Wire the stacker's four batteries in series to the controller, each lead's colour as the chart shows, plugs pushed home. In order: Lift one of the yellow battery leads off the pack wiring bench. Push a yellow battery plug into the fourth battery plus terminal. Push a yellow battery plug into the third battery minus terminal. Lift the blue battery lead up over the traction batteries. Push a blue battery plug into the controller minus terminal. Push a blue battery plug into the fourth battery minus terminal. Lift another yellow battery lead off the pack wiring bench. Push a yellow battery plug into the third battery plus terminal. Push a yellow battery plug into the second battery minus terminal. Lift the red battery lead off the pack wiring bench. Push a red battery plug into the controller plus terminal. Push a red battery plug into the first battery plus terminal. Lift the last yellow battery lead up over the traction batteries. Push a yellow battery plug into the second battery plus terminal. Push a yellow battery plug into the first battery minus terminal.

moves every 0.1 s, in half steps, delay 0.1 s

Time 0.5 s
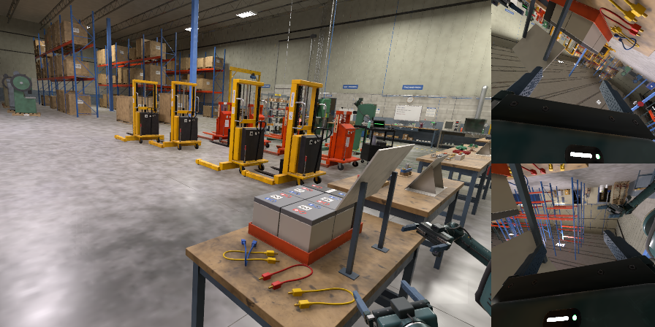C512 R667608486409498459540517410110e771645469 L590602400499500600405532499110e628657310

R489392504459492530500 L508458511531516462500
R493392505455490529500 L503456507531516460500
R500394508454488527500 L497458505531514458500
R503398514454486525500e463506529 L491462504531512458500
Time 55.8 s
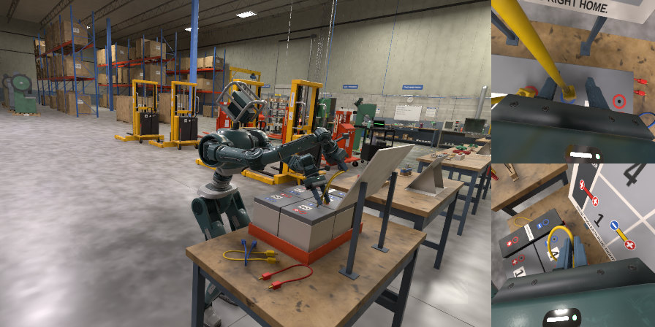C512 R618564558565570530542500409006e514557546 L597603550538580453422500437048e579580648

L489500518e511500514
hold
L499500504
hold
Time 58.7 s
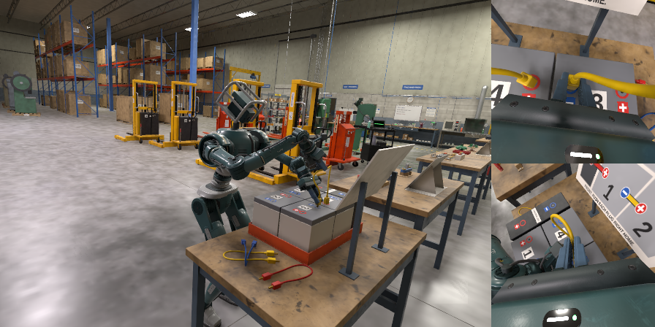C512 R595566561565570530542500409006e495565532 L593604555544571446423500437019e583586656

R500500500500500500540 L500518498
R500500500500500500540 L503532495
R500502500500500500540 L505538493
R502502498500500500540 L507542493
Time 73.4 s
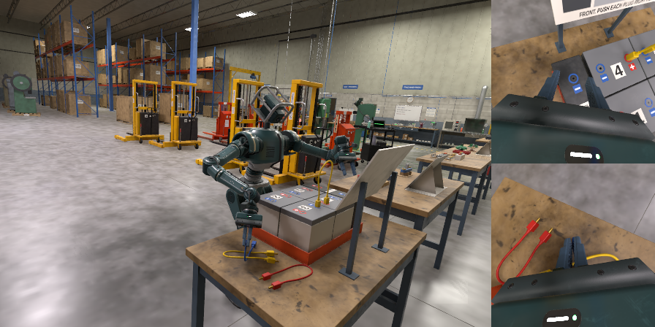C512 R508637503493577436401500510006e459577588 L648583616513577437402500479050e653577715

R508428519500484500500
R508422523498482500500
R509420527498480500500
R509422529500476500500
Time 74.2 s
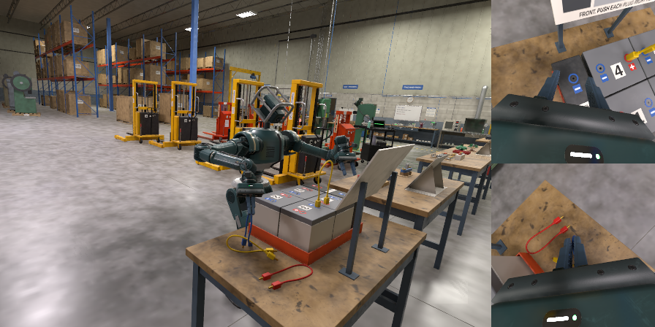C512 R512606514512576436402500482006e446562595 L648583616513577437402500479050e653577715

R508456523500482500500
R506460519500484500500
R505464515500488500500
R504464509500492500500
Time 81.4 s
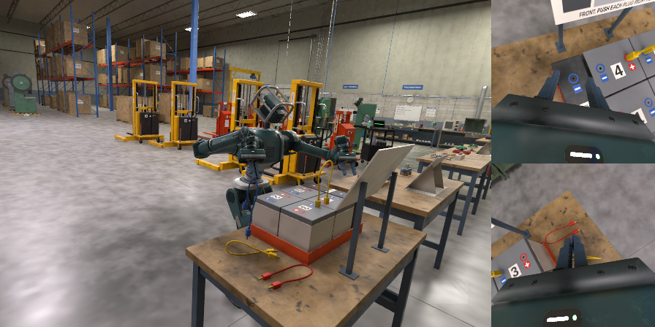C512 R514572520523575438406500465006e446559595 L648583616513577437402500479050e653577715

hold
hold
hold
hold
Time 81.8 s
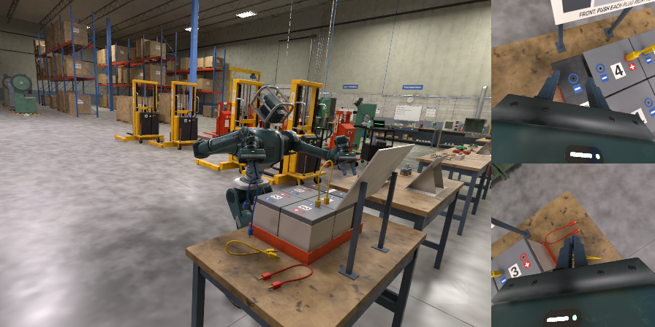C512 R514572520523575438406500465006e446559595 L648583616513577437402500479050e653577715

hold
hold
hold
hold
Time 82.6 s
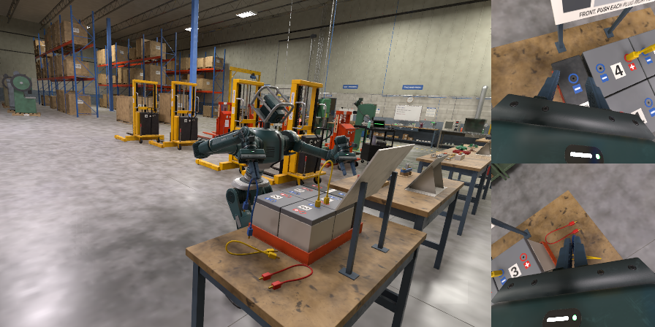C512 R514572520523575438406500465006e446559595 L648583616513577437402500479050e653577715

hold
hold
hold
hold
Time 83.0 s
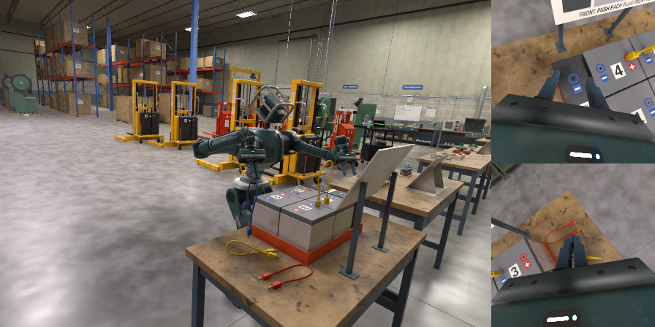C512 R514572520523575438406500465006e446559595 L648583616513577437402500479050e653577715

hold
hold
hold
hold
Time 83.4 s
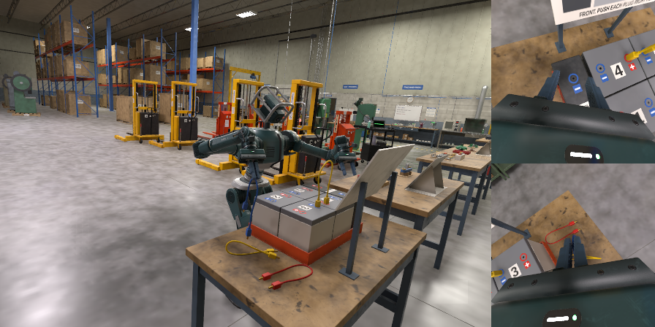C512 R514572520523575438406500465006e446559595 L648583616513577437402500479050e653577715

hold
hold
R503494504
R505490505502498500500
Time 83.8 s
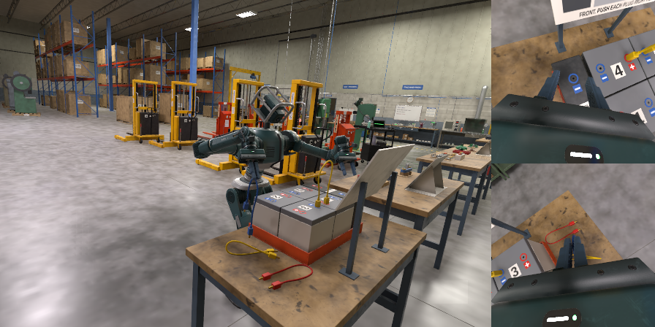C512 R514572520523575438406500465006e446559595 L648583616513577437402500479050e653577715

R508482511502494500500
R511474516502492502500
R516462521502490502500
R521454527504486501500e521506480
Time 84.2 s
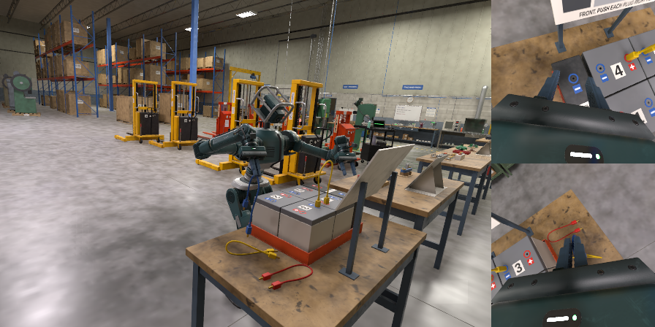C512 R516569522525576440408500462006e447560594 L648583616513577437402500479050e653577715

R525444534505484503500e530502476 Le500500500
R530436539505480503500 L500500500
R535426546505478503500
R540422551507474503500
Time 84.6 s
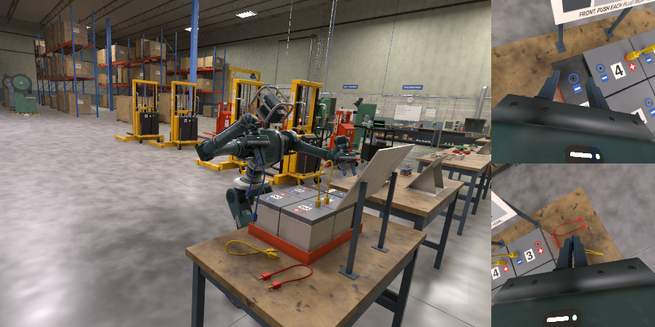C512 R520559528529578444412499453006e453561589 L648583616513577437402500479050e653577715

R543418555505472503500
R544418559503470504500e560460472 Le500502500
R544422561503468504500e542446486
R544428561502468502500e531442494
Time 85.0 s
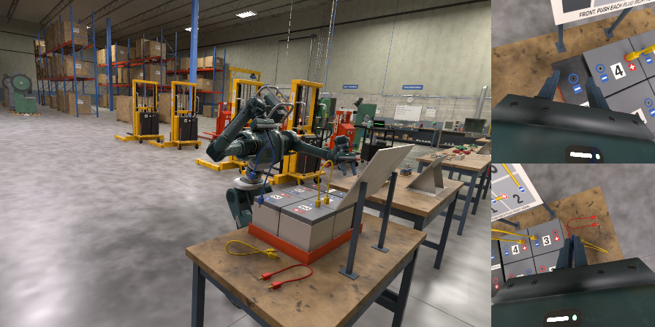C512 R528542539538580454423500436006e468556582 L648583616513577437402500479050e653577715

R546438561500466498500e520446500
R548448562499466496500e509450506
R548458562499466494500e505460507
R550466562497464494500e513474502
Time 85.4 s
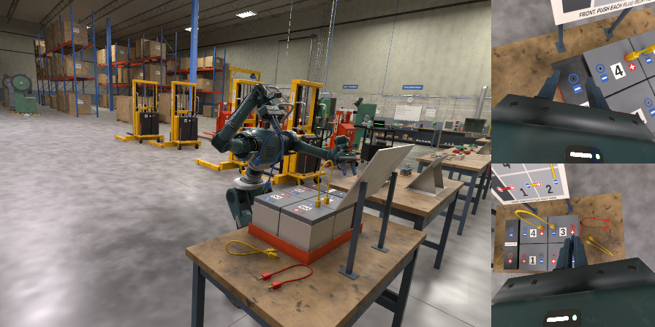C512 R539527554549581466443500418006e472545581 L648583616513577437402500479050e653577715

R557478563497464493500e518488497
R560488562498464490500
R566496559498466490500
R572502556498468490500
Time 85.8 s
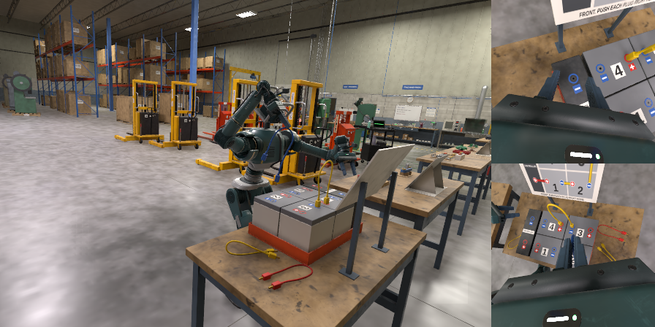C512 R551521568560577479467500406006e476541581 L648583616513577437402500479050e653577715

R579508554498470488500
R583512552498472488500
R588512548498474490500e547502491
R596512545499476492500e556498494
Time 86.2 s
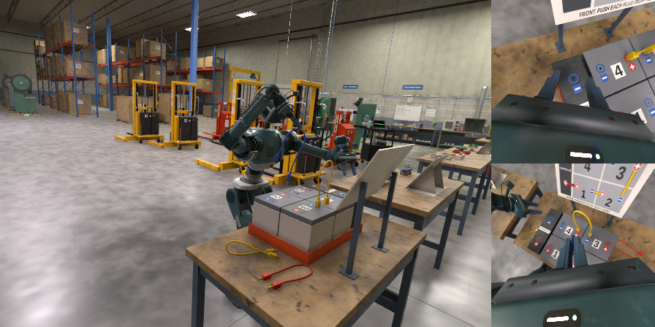C512 R568523580569572492489500401006e484542579 L648583616513577437402500479050e653577715

R602514542499478494500e572506493
R605514537501482496500
R606514535501484496500
R606514533499486496500
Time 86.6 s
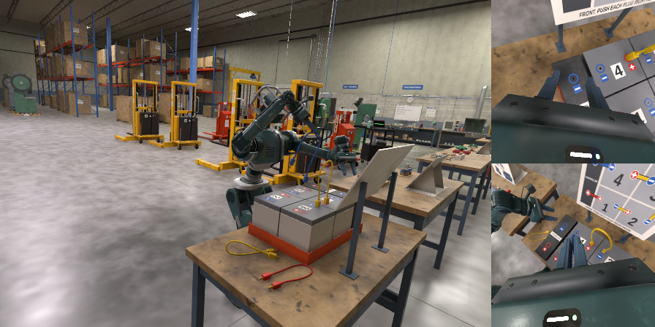C512 R589526589572569504505500400006e499543578 L648582616513577437402500479050e653577715

R606514531499488496500
R607512529499490496500
R607512527500492498500
R607512527500492498500
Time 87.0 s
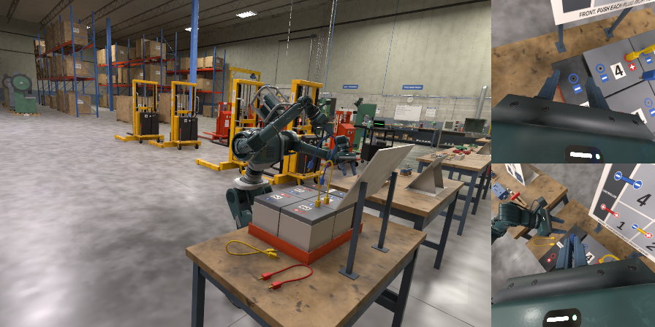C512 R612529596573567511515500401006e517542580 L648583616513577437402500479050e653577715

R604512525500492498500e576486537
R600512522500492498500
R589508520500494498500
R581508519500494500500
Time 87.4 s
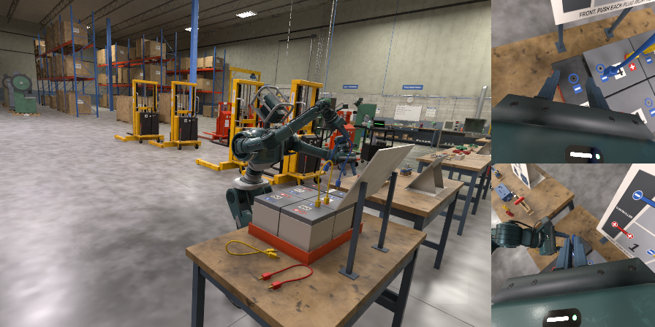C512 R634531601573566517522500402006e535540588 L648583616513577437402500479050e653577715

R568506516498496500500
R557506512498496498500
R544504508500496498500
R536502507
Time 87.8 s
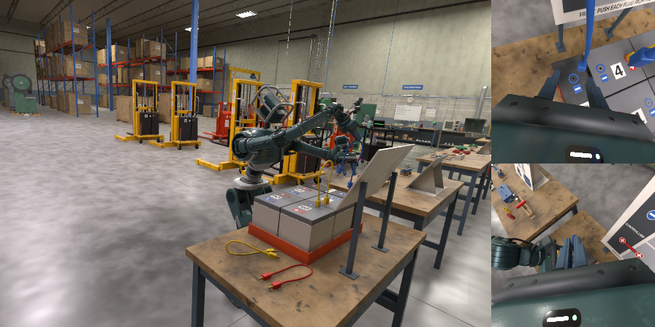C512 R650533605572566519526500403006e547538599 L648583616513577437402500479050e653577715

R523500506
R515500503
hold
hold
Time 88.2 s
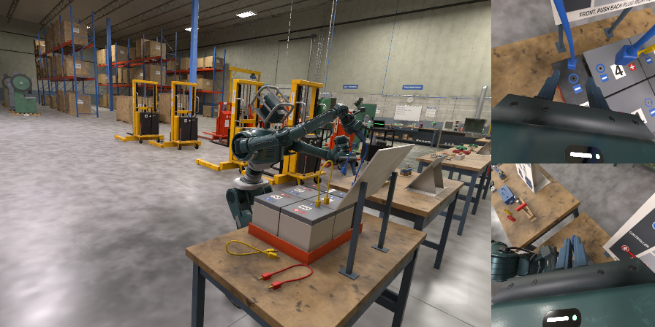C512 R656534607572566521527500404006e552536604 L648583616513577437402500479050e653577715

hold
hold
hold
hold
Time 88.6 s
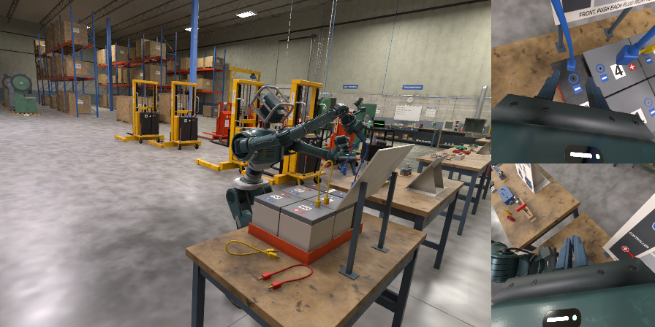C512 R656534607572566520527500404006e553536605 L648583616513577437402500479050e653577715

hold
hold
hold
hold
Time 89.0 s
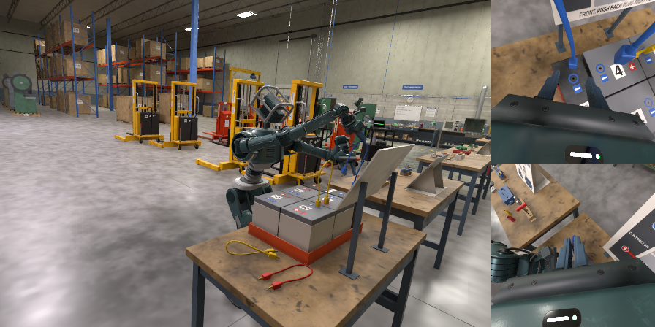C512 R656534607572566520527500404006e553536605 L648583616513577437402500479050e653577715

hold
hold
hold
hold
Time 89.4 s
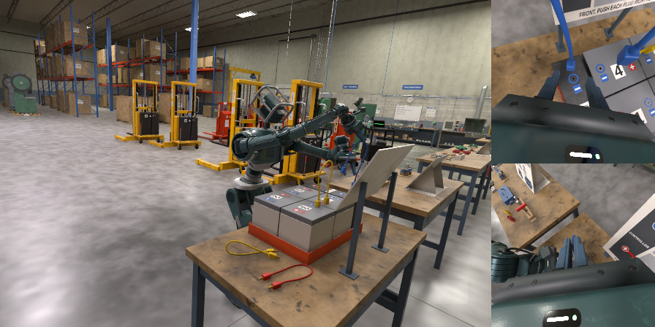C512 R656534607572566520527500404006e553536605 L648583616513577437402500479050e653577715

hold
hold
hold
hold
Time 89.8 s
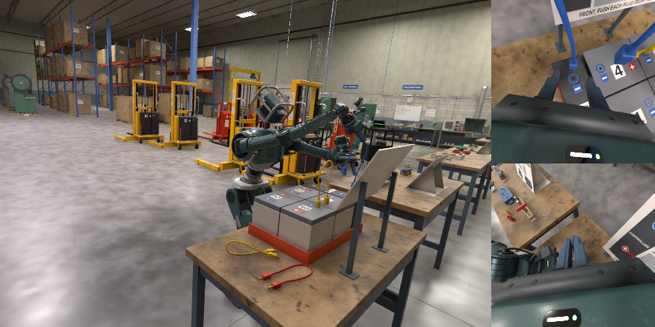C512 R656534607572566520527500404006e553536605 L648583616513577437402500479050e653577715

hold
hold
hold
hold
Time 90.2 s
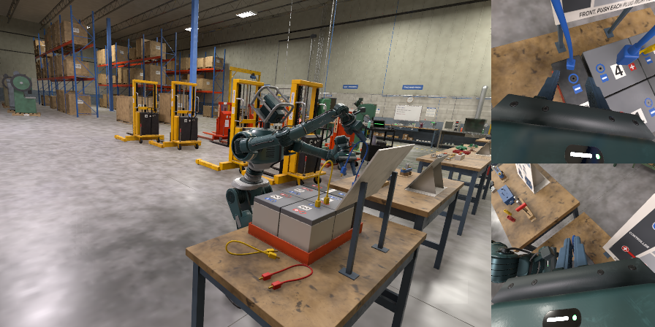C512 R656534607572566520527500404006e553536605 L648583616513577437402500479050e653577715

hold
hold
hold
hold
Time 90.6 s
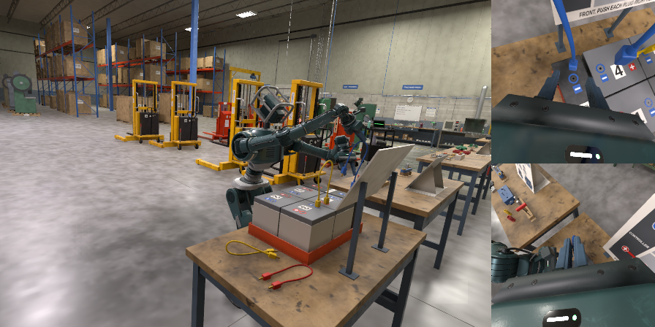C512 R656534607572566520527500404006e553536605 L648583616513577437402500479050e653577715

hold
hold
hold
hold
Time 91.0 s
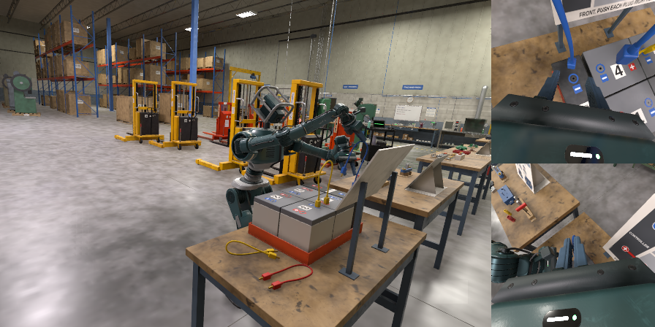C512 R656534607572566520527500404006e553536605 L648583616513577437402500479050e653577715

hold
hold
hold
hold
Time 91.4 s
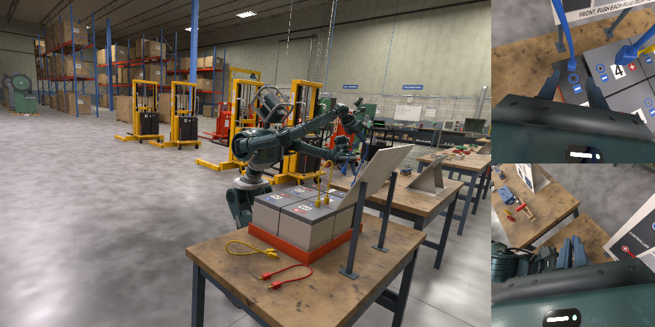C512 R656534607572566520527500404006e553536605 L648583616513577437402500479050e653577715

hold
hold
hold
hold
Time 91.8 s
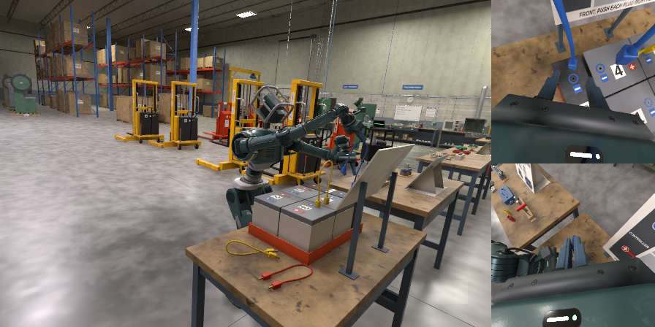C512 R656534607572566520527500404006e553536605 L648583616513577437402500479050e653577715

hold
hold
hold
hold
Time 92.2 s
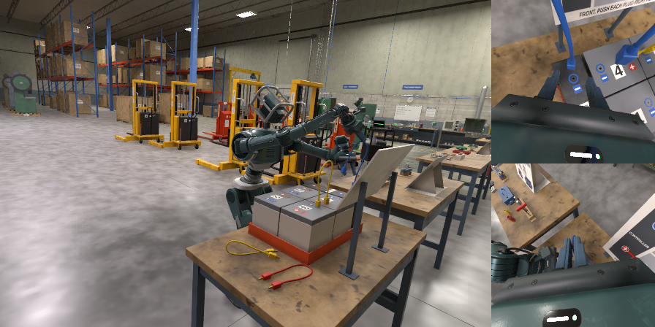C512 R656534607572566520527500404006e553536605 L648583616513577437402500479050e653577715

hold
hold
hold
hold
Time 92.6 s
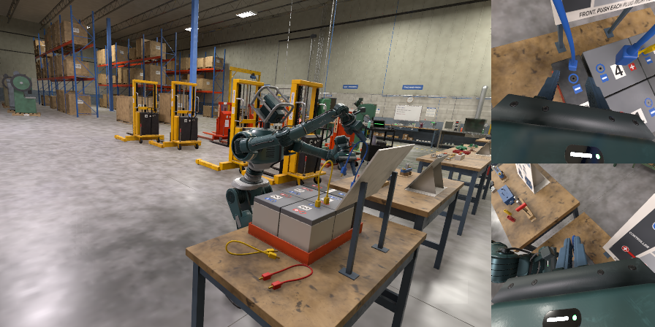C512 R656534607572566520527500404006e553536605 L648583616513577437402500479050e653577715

hold
hold
hold
hold
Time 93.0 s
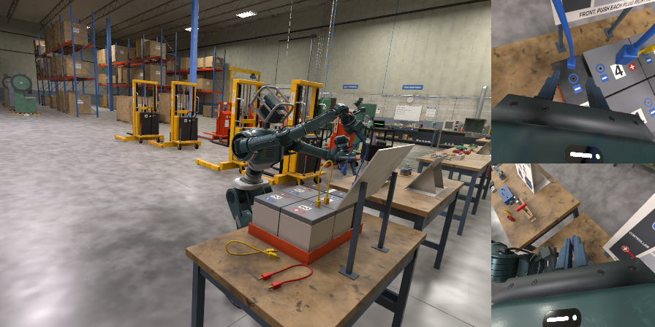C512 R656534607572566520527500404006e553536605 L648583616513577437402500479050e653577715

hold
hold
hold
hold
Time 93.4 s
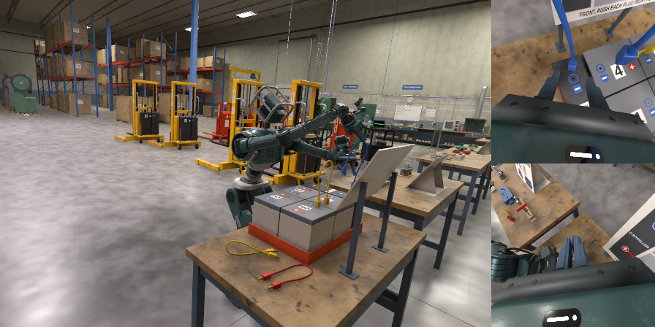C512 R656534607572566520527500404006e553536605 L648583616513577437402500479050e653577715

hold
hold
hold
hold
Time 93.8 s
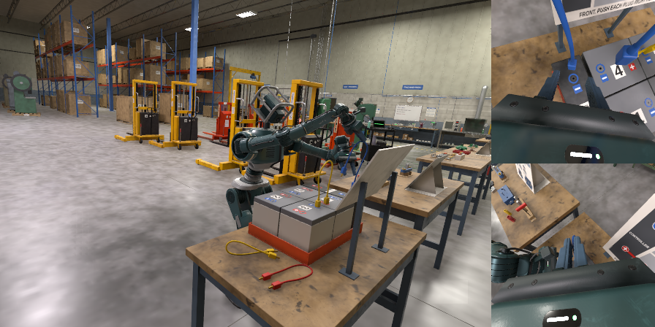C512 R656534607572566520527500404006e553536605 L648583616513577437402500479050e653577715

hold
hold
R500516500500498500500 L501530494
R500532500 L502558487
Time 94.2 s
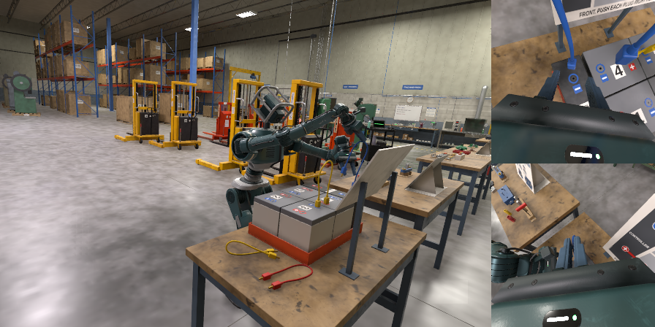C512 R656534607572566520527500404006e553536605 L648583616513577437402500479050e653577715

R502536498 L501568486
R500530500 L502558487
R498520502 L502550489
R500514500 L500540492
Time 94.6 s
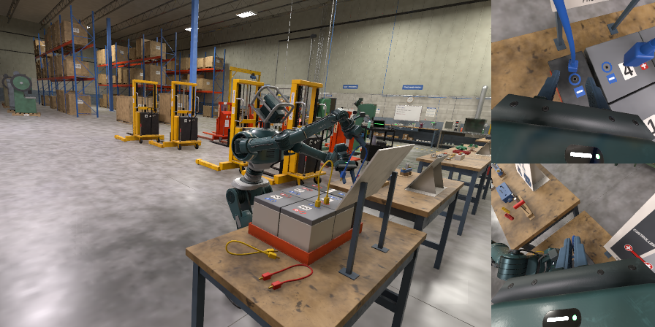C512 R656540607572566521528500404006e551541601 L649595613513577437402499479050e651583715

L501524496
hold
hold
R498500500
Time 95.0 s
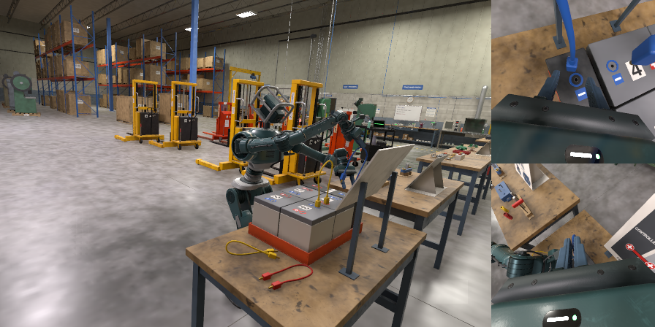C512 R656542607572566521528500404006e551543600 L649601612513577437402500479050e651586716

hold
hold
hold
hold
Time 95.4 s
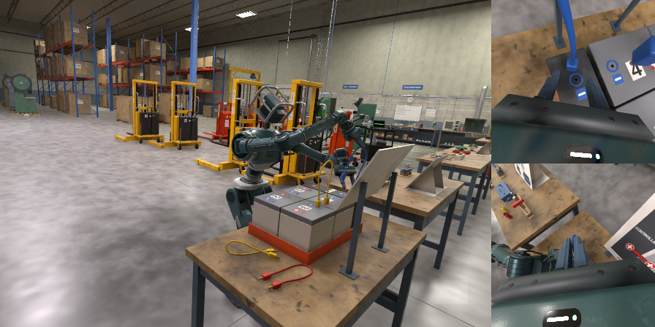C512 R656542607572566521528500404006e551543600 L649601612513577437402499479050e651586716

hold
hold
hold
hold
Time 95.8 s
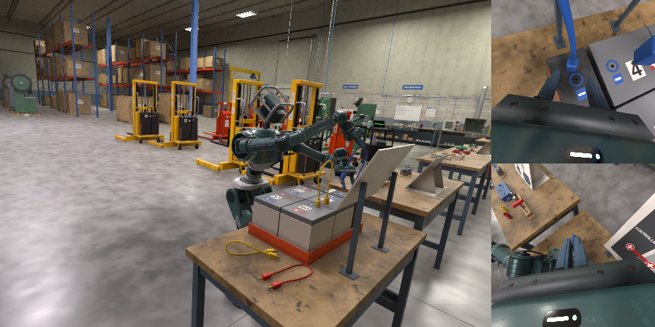C512 R656542607572566521528500404006e551543600 L649601612513577437402500479050e651586716

L507504482498502498492
L516508464495502497500
L517510460496500499500
L513508469496500499500
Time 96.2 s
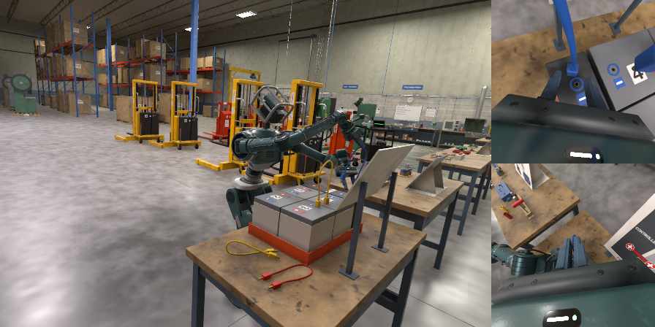C512 R656542607572566521528500404006e551543600 L651601608513575436402500480042e650586713

L507504482496500499500
hold
hold
hold
